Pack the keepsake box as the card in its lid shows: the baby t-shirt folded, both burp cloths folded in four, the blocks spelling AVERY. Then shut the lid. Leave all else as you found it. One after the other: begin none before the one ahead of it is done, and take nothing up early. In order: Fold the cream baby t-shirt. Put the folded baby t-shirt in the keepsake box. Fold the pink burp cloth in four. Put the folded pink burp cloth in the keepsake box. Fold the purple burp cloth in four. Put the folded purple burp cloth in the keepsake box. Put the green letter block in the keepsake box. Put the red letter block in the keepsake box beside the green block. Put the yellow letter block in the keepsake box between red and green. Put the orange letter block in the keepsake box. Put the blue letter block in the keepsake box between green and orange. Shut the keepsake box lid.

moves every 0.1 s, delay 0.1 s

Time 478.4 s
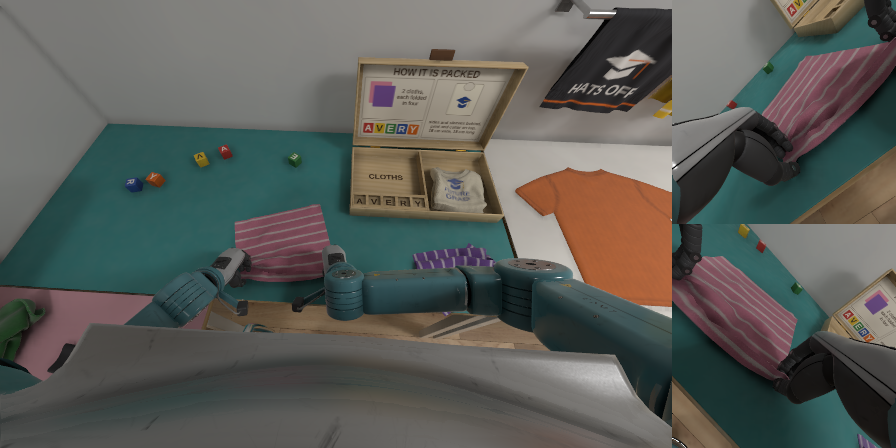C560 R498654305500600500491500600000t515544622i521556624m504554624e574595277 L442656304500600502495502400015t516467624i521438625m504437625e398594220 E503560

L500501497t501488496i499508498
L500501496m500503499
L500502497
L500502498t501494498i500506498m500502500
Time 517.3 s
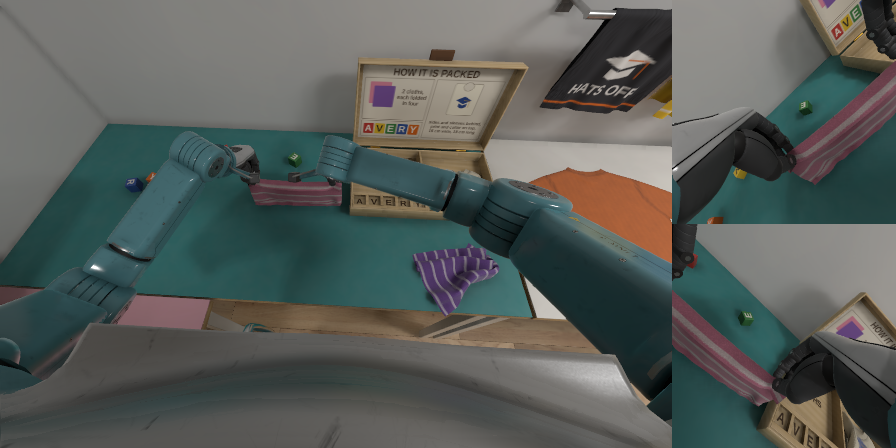C560 R499628359500600503503497600000t516543622i521556624m504554623e562574297 L446628360500600503495503400000t517458622i521443624m504442624e409595271 E503560

R500489508 L501490512
R500490507 L500490511
R501493505 L500493507
L500497503
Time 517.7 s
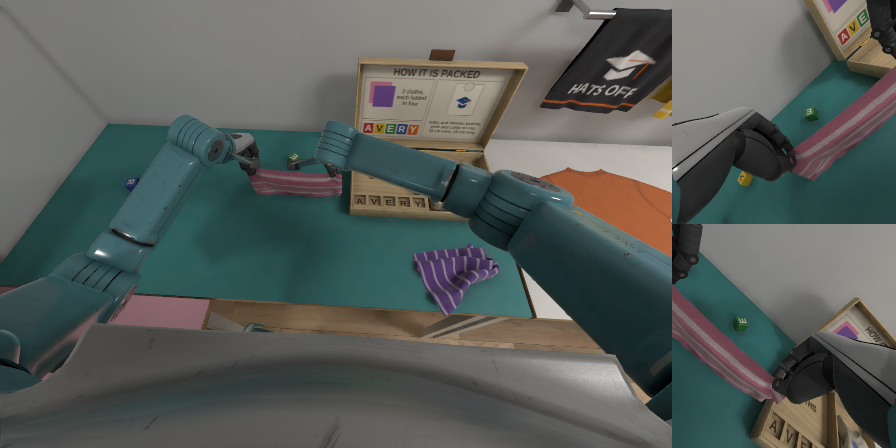C560 R499624362500600503504497600000t516543622i521556624m504554623e561572299 L446624365500600503495503400000t517458622i521443624m504442624e411593276 E503560

hold
R500500500
hold
hold
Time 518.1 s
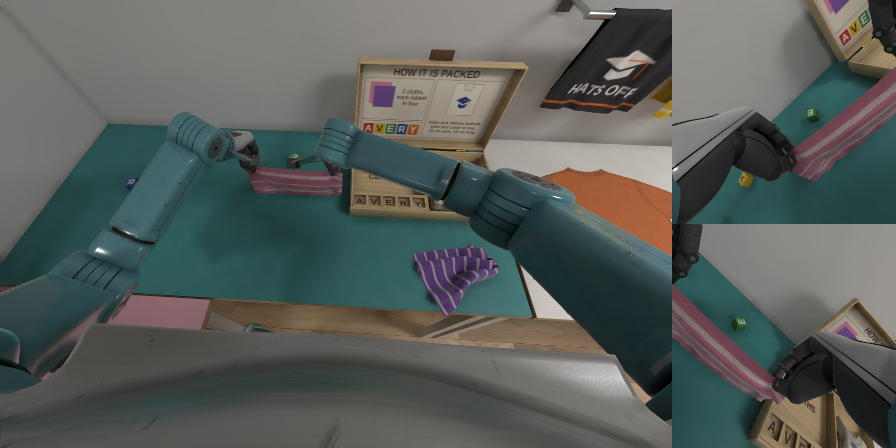C560 R499624363500600504504496600000t516543622i521556624m504554623e561571299 L446623365500600503495503400000t517458622i521443624m504442624e411593277 E503560

hold
hold
hold
hold
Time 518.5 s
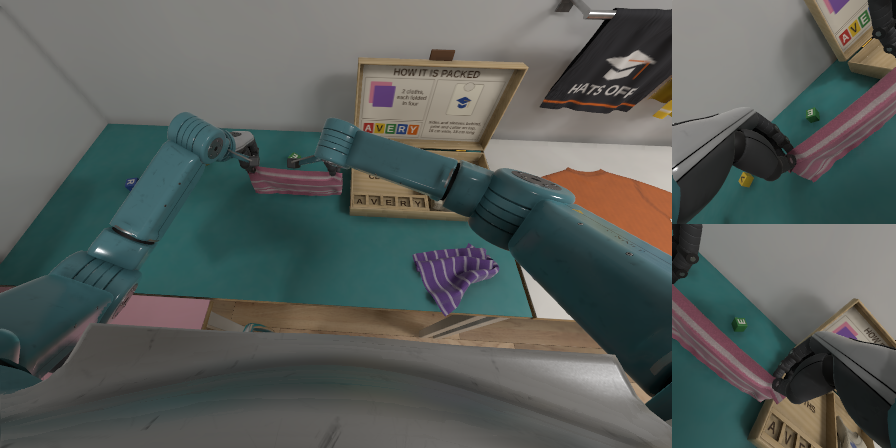C560 R499624363500600504504496600000t516543622i521556624m504554623e561571299 L446623365500600504495504400000t517458622i521443624m504442624e411593276 E503560

R499506498500501500500 L499506498
R499512496 L499512496
R498514494 L499515494
R498514493 L499514493
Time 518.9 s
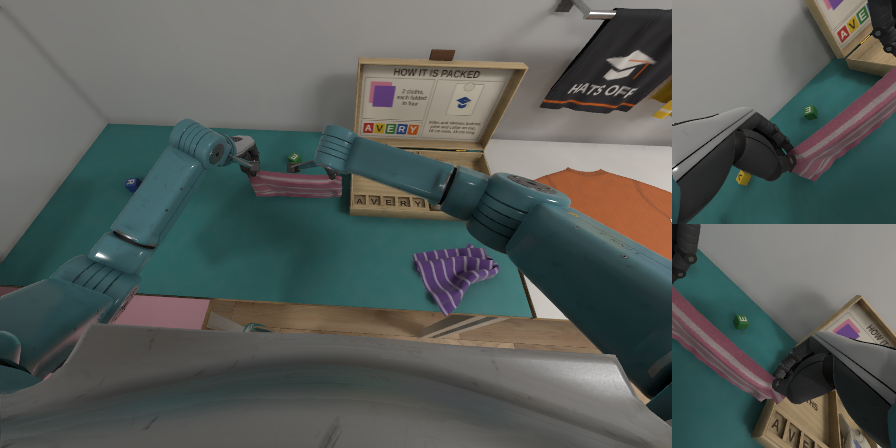C560 R498627362500600503505497600000t516543622i521556624m504554623e561572298 L445627364500600503495503400000t517458622i521443624m504442624e411593275 E503560

R499514491 L499513491
R499513489 L498512489
R499512488 L498512488
R498512487 L498512487
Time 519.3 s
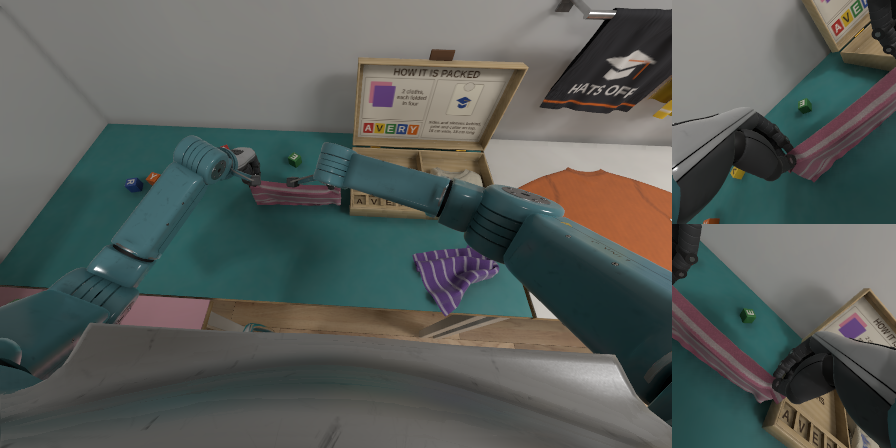C560 R498632357500600504505496600000t516543622i521556624m504554623e561576296 L445632360500600504495504400000t517458622i521443624m504442624e410596271 E503560

R498512487e501505497 L499512487
R498512487 L499513487
R499512487 L498512487
R499512485 L498511486
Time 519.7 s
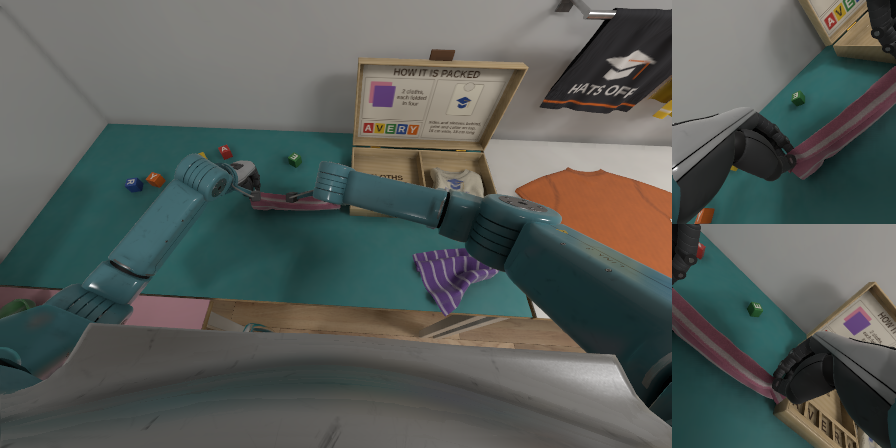C560 R497638352500600504505496600000t516543622i521556624m504554623e562579294 L444638354500600504495504400000t517458622i521443624m504442624e408597265 E503560

R498510485 L498511485
R498510485 L499511485
R499510485 L499510485
R499510485 L498509484
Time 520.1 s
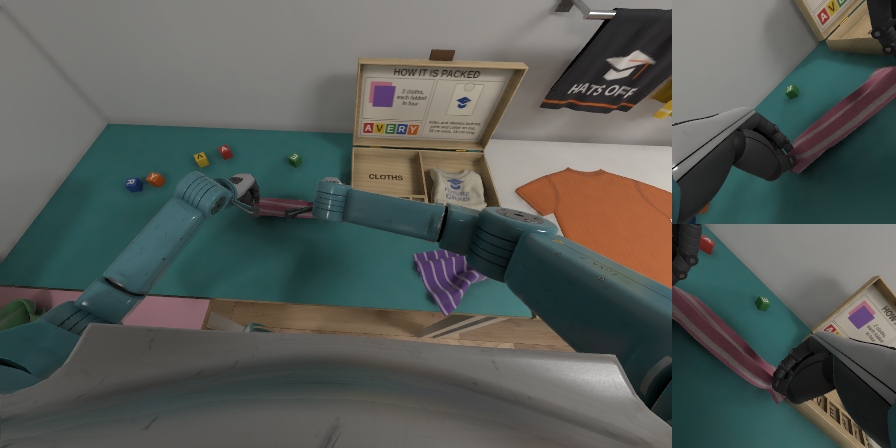C560 R496642345500600504505496600000t516543622i521556624m504554623e563582292 L444642348500600504495504400000t517458622i521443624m504442624e407599259 E503560

R499510484 L498509484
R499510484 L499510485
R499510486 L499510487
R499510489e499503498 L499510489e495500491
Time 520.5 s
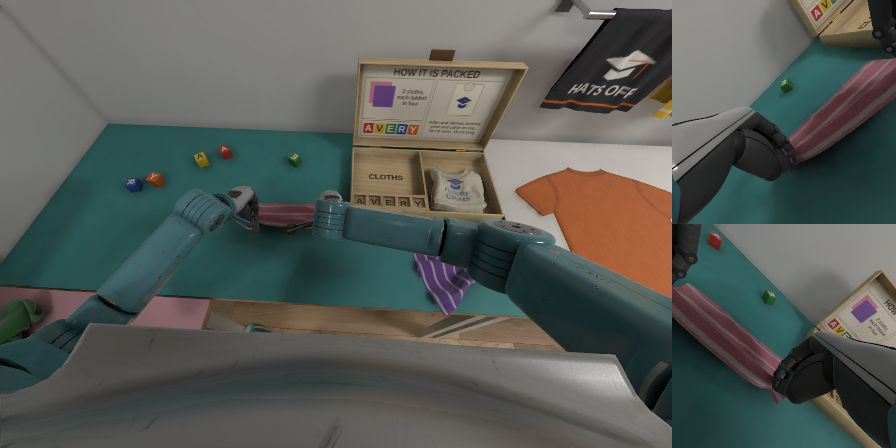C560 R496647339500600504505496600000t516543622i521556624m504554623e563586289 L443647341500600504495504400000t517458622i521443624m504442624e405600253 E503560

R499510494 L499510494
R499511500 L499512499
R500512504499500500500 L500513504499500500500
R500512507498500500500 L501512507498500500500
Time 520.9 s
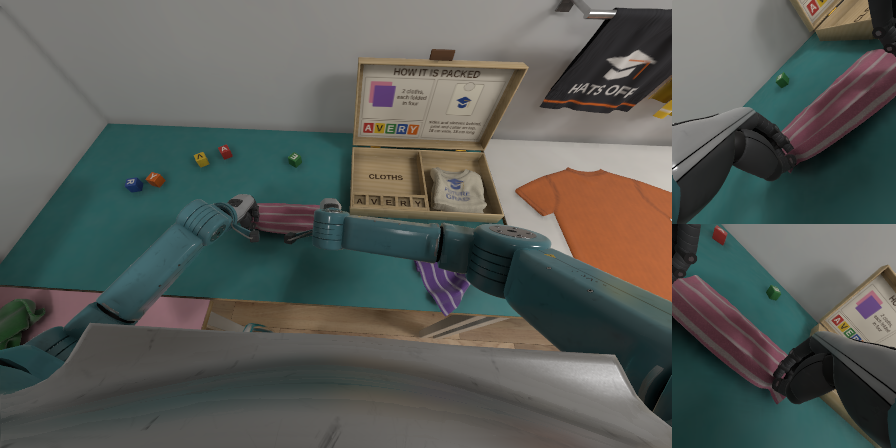C560 R496651337500600504505496600000t516543622i521556624m504554623e563587287 L443651339500600503495503400000t517458622i521443624m504442624e404600250 E503560

R500508506 L501507506
hold
hold
hold
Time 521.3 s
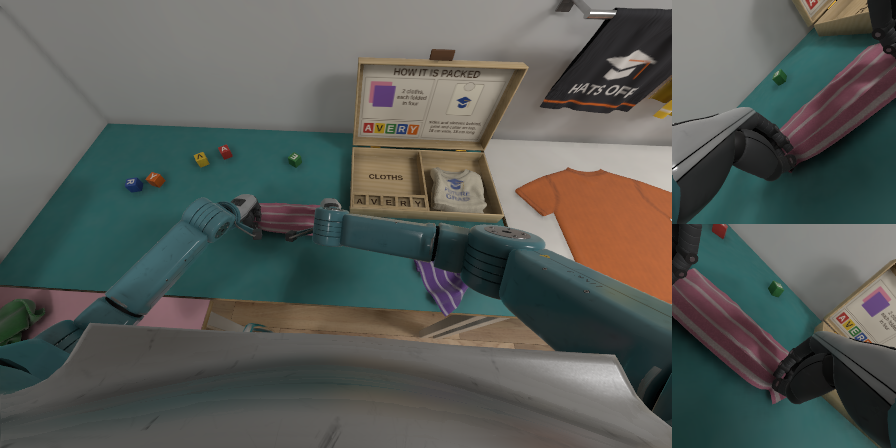C560 R496654339500600502505498600000t516543622i521556624m504554623e561587287 L443654341500600502495502400000t517458622i521443624m504442624e406600252 E503560

L500501500
R501502500 L500502500
R501503500 L500503500
R500503500 L500503499
R499502500
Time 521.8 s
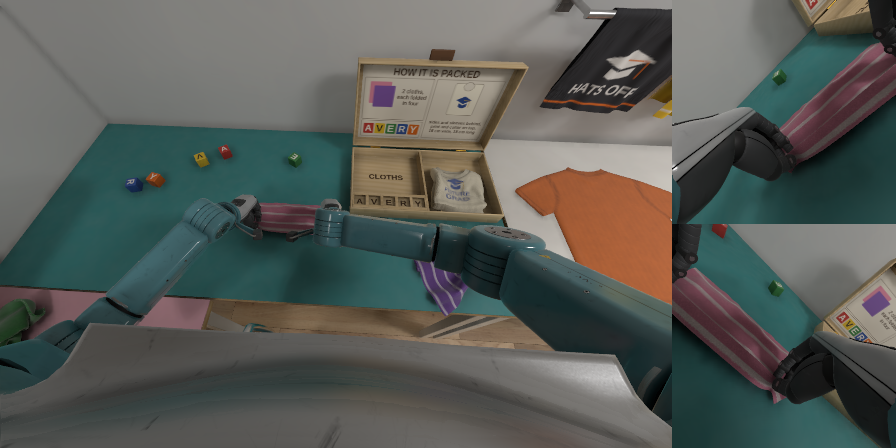C560 R496654339500600502505498600000t516543622i521556624m504554623e561587287 L443654341500600502495502400000t517458622i521443624m504442624e406600252 E503560

R500502500t500505498i499494498m500501500 L500502500
Rt499496501i500501500m500505501 Lt500492497
Rt499490502i500505501m500508502 Lt500497499i499505499m500501500
R500501500t499489502i500506501 L499501500t499505501i499499500m500498501
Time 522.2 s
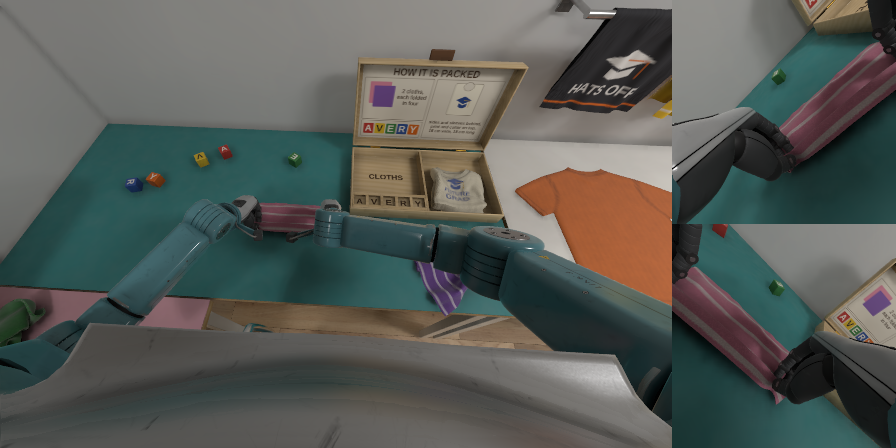C560 R496655339500600502505498600000t516542622i521556624m504555624e561588287 L443655341500600502495502400000t517458622i521443624m504442624e406601252 E503560

Rt500489502 Lt498510503i500496501m500496502
Rt500495501 Lt499510503i500495501
R500501500t500499500 L500501500t499508502
Rt500498500i500503500m500503500 Lt500505500i500497500m500497500
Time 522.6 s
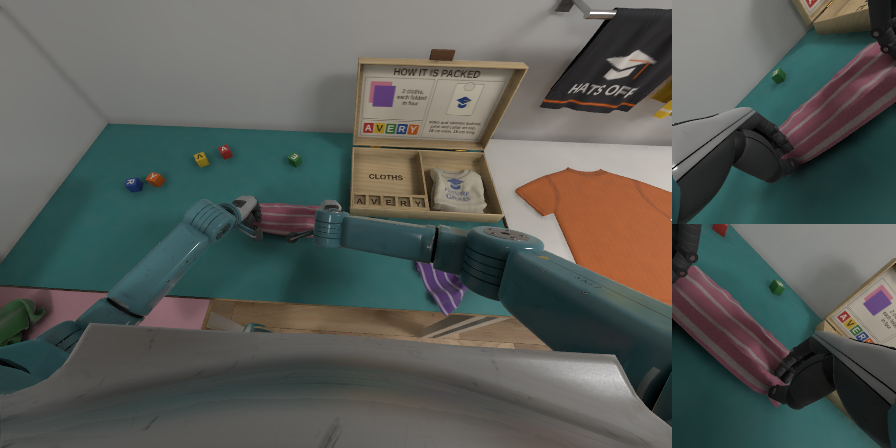C560 R496655338500600502505498600016t515531624i521562625m504562625e561588287 L443655341500600502495502400011t515466624i521440625m504439625e406601252 E503560

R500502500 Lt500504500i500497500m500496500
L500501500
Rt500498500 Lt500501500
R500501500t500495500i500503500m500504500 Lt500502500i500498500m500498500
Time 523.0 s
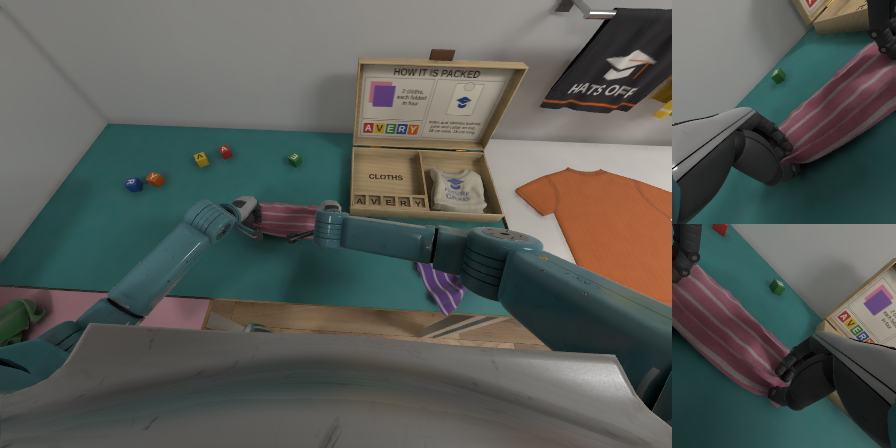C560 R496656339500600502505498600019t515530624i521564625m504564625e561588287 L443655341500600502495502400020t515471625i521436625m504436625e406601252 E503560

R500502500t500493500i500504500m500506500 L500501500t500504500i500496500m500495500
Rm500507501 Lm500495500
Rt500495500 Lm501495500
Rt501496500m500504501 L500501500
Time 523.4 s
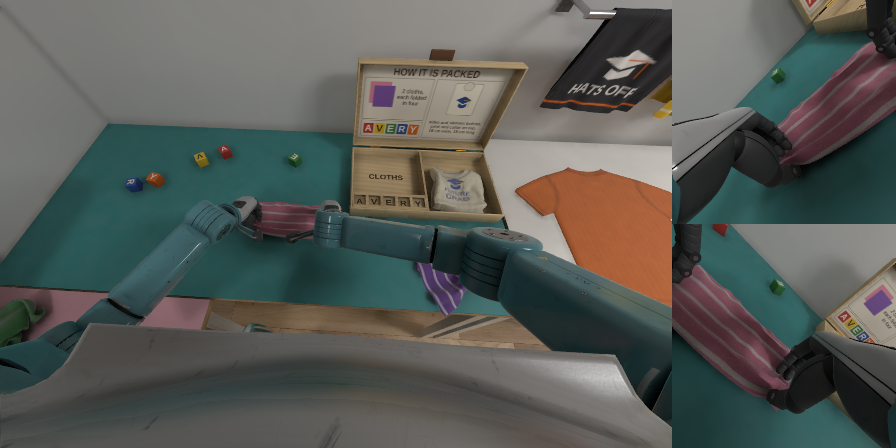C560 R496656339500600502505498600027t515525624i521568625m504568625e560588287 L443656341500600502495502400026t515474625i521433625m504433625e407601252 E503560

L500502501
Rt501494501i500503500m500506501 Lt500503500i500496500m500495501
Rm500506501 Lt500504500i500495500m500494501
Ri500503500m500506501 L500501500i500495500
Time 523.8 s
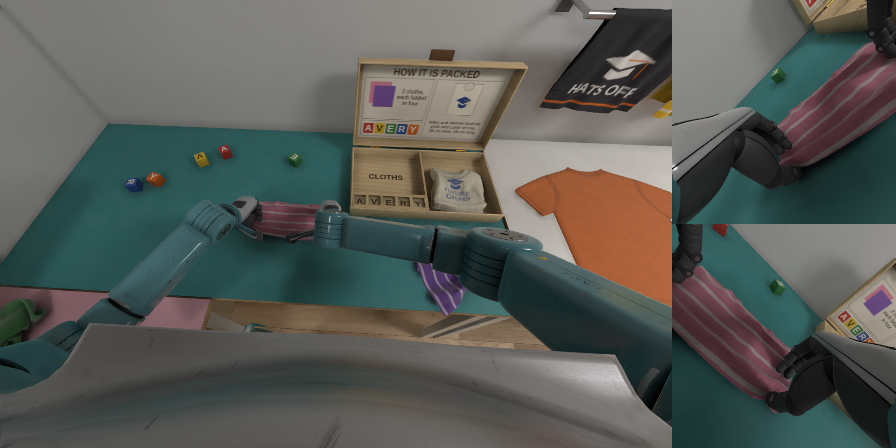C560 R496656339500600502505498600033t515522624i521569625m504571625e560588287 L443656341500600502495502400030t515475625i521431625m505430625e407601252 E503560

Lt501504500i500496500m499496501
Rt500494500i500504500m500506500 L500502500t501504500i500497500m499495500
R500501500t500494500 Lt500504500i500497500m499494500
Rm501505500 Lm500494500
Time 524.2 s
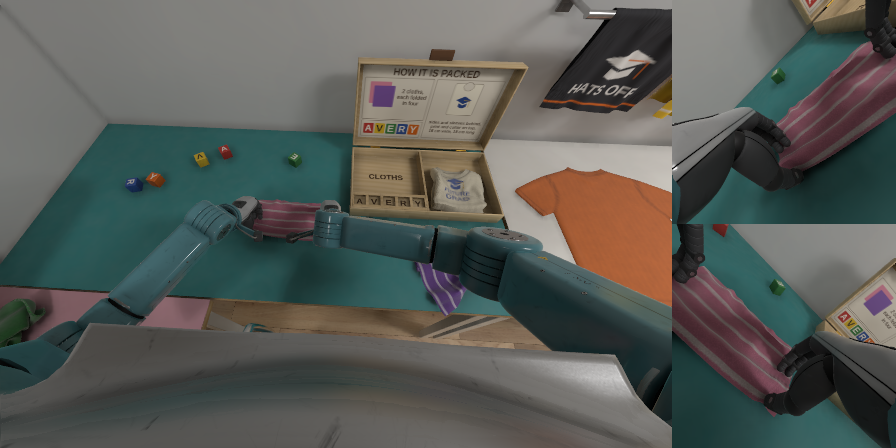C560 R496656339500600502505498600040t515519625i521572625m504575625e560588287 L443656341500600502495502400039t515480625i521426625m504426625e407601252 E503560

hold
R501502500t500494499i500504500m500505500 Lt500505500i500497500m500494501
Rm500505500 Lt500507500i500496500m500494501
R500501500 Lt500507500i500495500
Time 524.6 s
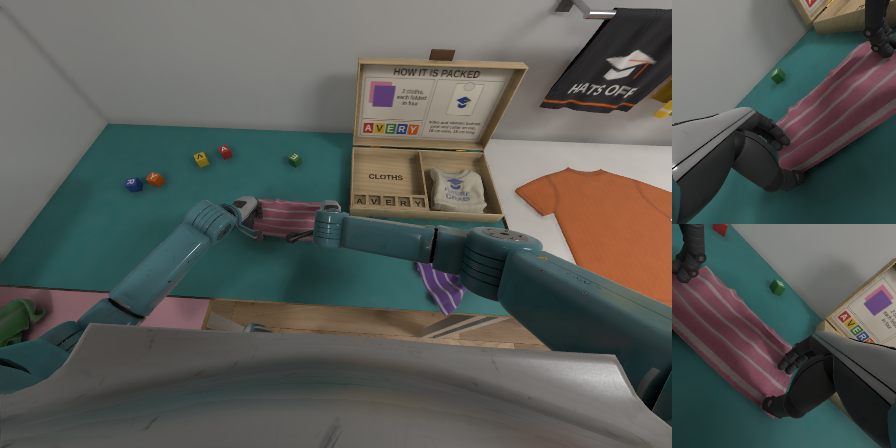C560 R496656339500600502505498600048t515515624i521576625m505579625e560588287 L443656341500600502495502400045t515482624i521424625m504421625e407601252 E503560

Rt500499500 Li500498500
R500501501t500500501i500504500m500505501 L500501500t500503500i500497500m500495500
R500502501t500501501
Lt500501500
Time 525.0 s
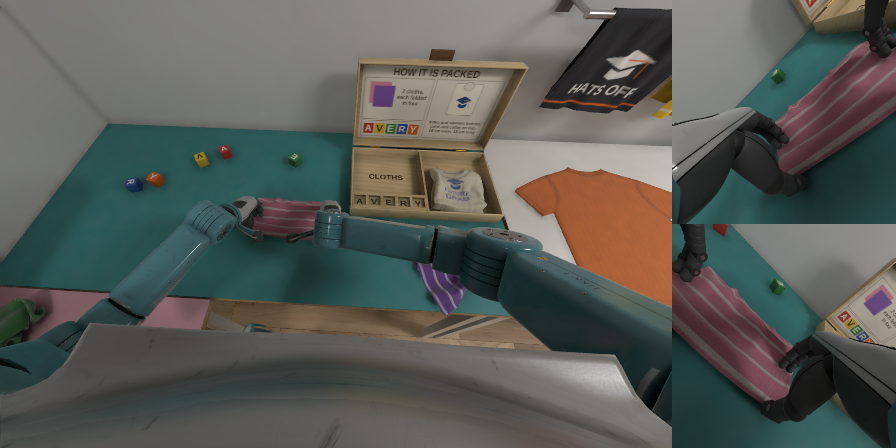C560 R496656339500600502505498600056t515510624i521579625m505583625e560588287 L443656341500600502495502400055t515488624i521419625m504417625e407601252 E503560

Rm499502500 L500502500
Lm500499501
Lm500500501
Rm500500501 Lm500501501
hold
Rm500499501 Lm500501501
R501500499 L500500500m500501500
R502492499499500500500m500499501 L501493499499500500500m500502500
R503485498t500503500i500497500m500497500 L502485500499502500500t500497500i500502500m500504500
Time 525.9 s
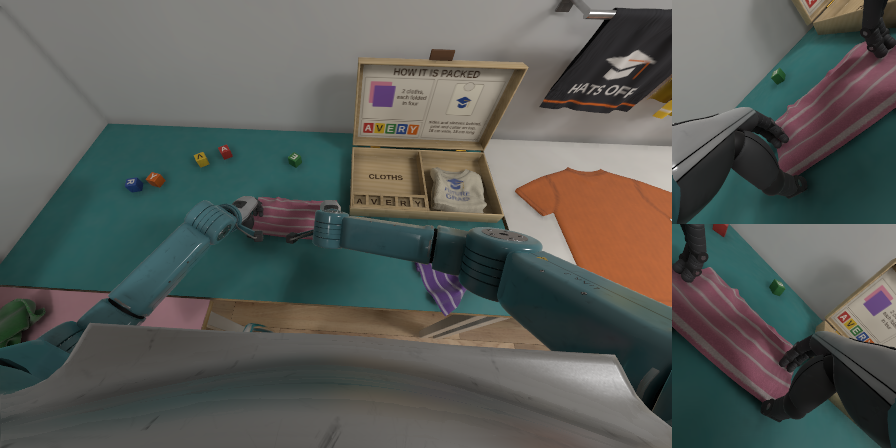C560 R496656339500600502505498600057t515511625i521582625m504585626e560588287 L443655341500600502495502400058t515489624i521418625m504415626e407601252 E503560

R505481498499497500500t500504500i500495500m500494500 L504481500499507500500m500501500
R507482496499495500500t500504500m500494499 L506482500499512500500t501491499i500506499m500502499
R508484495499494500500i500498500m500498500 L508484501499515500500t500498500i500502500m500501500
R508486495499494500500t501509499i500495499m500497499 L510485501499516500500t500501500i500499500
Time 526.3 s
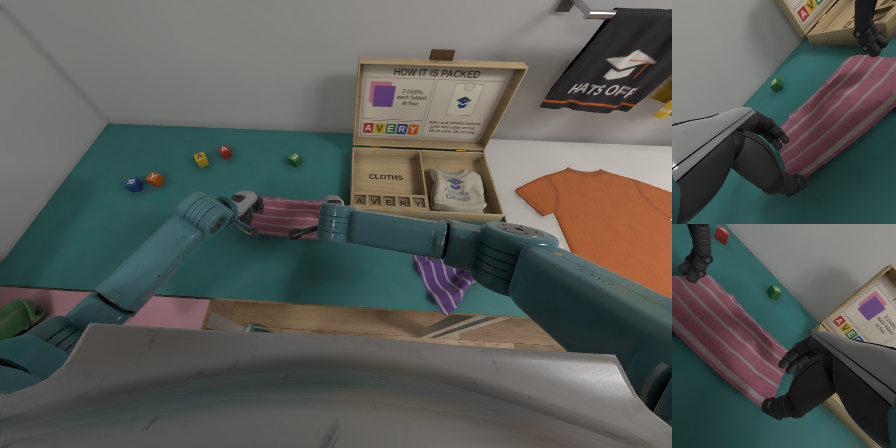C560 R498648337500600501501499600050t515514625i521578625m504579626e566586288 L445649341500600501486501401052t515486624i521420625m504418625e403598254 E503560

R509486495499494500500t500502500i500498500m500499500 L510487500499516500500m500501500
R511486494499494500500t500506499i500495499m500496499 L509488500499515500500t500501500i500499500m500502500
R512487493499493500500t500501500i500499500m500498500e521491503 L509489500499515500500i500501500
R514488493500493500500t500502500m500499500e522490502 L509491500500515500500
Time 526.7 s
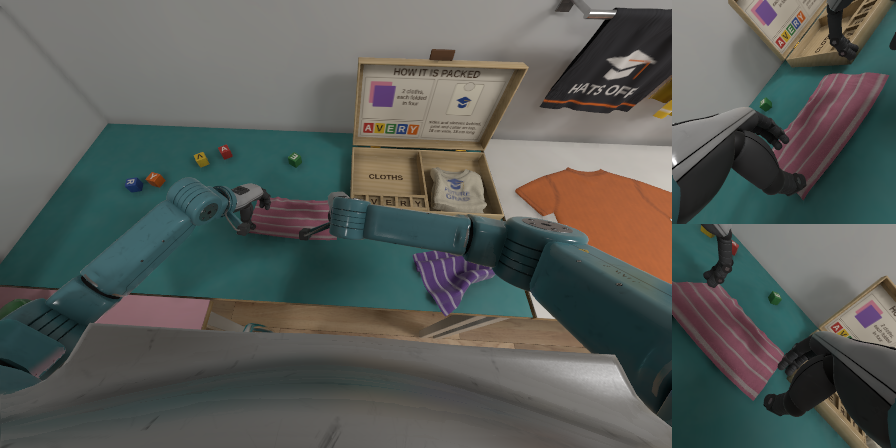C560 R502642335500600500492500600042t515519624i521575625m504577625e574584289 L449643341500600500463500407052t515486624i521420625m504420625e399594259 E503560

R516488493500493500500t500508499i500496500m500498500 L509493500500515500500
R517488492499493500500t500501500i500500501m500499500 L508494500500514500500
R517489492499493500500t500506499i500496500m500497500 L509494500500514499500
R517489492500493500500t500496500i500501500 L508495499500514499500
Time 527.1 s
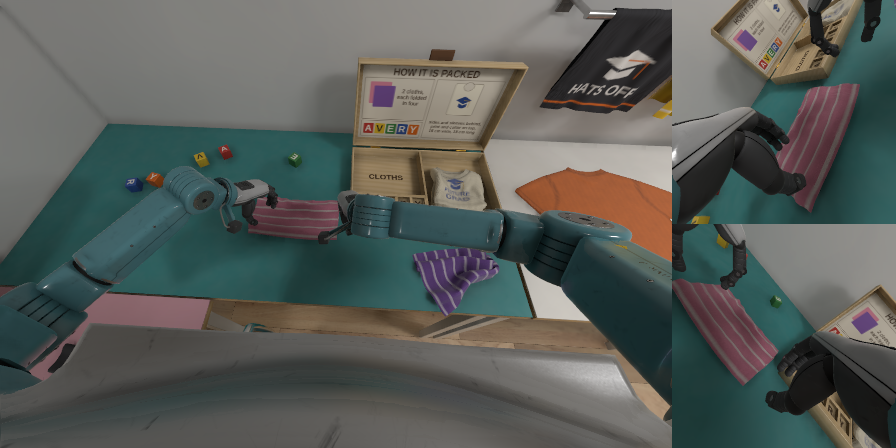C560 R509637332500600500481500598034t515524624i521572625m504575625e584580289 L453639341499600500444499417050t515486624i521421625m504421625e396590263 E503560

R516489492500493500500t500497501 L508495499500514500500
R515490493500494500500 L508495500500513500500
R509494496 L505497500499508500500
R503498499
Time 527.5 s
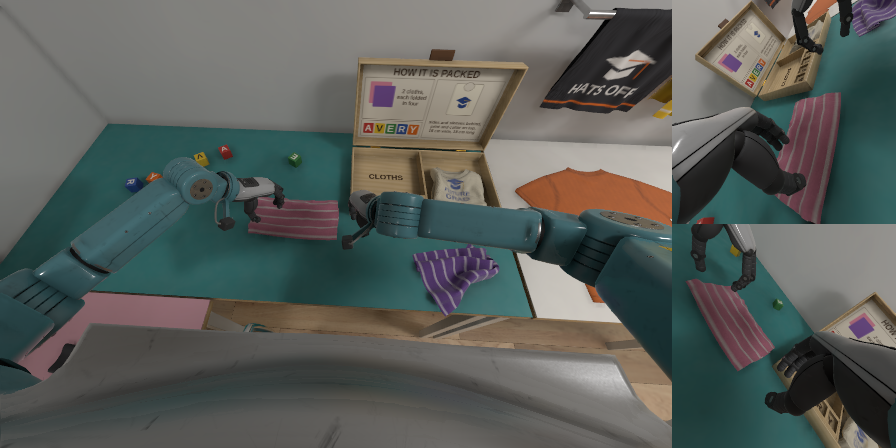C560 R516632328500600500471500596036t515521624i521572625m504573625e594576287 L456637341500600500428500431050t515486624i521421625m504421625e396588268 E503560

hold
hold
L504503500500506500500
L507506499501512500500
